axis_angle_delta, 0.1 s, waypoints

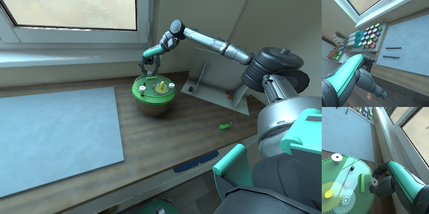R 618 -331 158, 1 2 -100, 66 75 2, 27, tips 15 26 124, 23 68 125, 6 68 125, -10 40 66, -22 39 59. L 389 428 212, 0 0 -100, -86 -51 0, 96, tips 15 12 123, 21 -106 124, 4 -106 125, -13 -107 122, -28 -104 102. Base. Head -35 35. Camera 161 -50 448, 54 -47 -70, -56 -82 12

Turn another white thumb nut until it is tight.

right position: 0.1 0.0 0.0; rotation: 0.02 0.01 1.00 25.2; gripper: 2.0; thumb: 0.0 0.4 0.0; index: 0.0 -0.5 0.0; middle: 0.0 -0.5 0.0; ring: 0.0 0.2 -0.1; little: 0.0 0.0 -0.1
left position: 0.0 0.0 0.1; rotation: 0.04 0.75 -0.65 0.2
base: 0.0 0.0 0.0
head: -0.3 -0.3
